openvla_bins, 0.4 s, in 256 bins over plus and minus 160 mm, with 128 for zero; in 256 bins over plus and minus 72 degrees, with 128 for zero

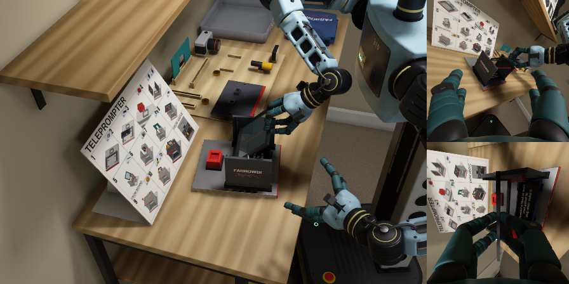R 157 -49 1233, -66 46 60, 74 56 38, 0, tips 19 -7 130, 19 8 131, -19 8 131, -19 -7 130. L 228 107 1039, -50 -42 76, 63 -78 -1, 112, tips 19 66 131, 19 -66 131, -19 -66 131, -19 66 131. Base. Camera 1024, -5 -72 -69

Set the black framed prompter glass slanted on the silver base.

130 149 148 128 128 128 0 128 128 128 128 128 128 128 128 128 128 128 128 128 128 128 128 128 128 255 128 128 128 128 128 128 128 128 128 128 128 128 128 128 128
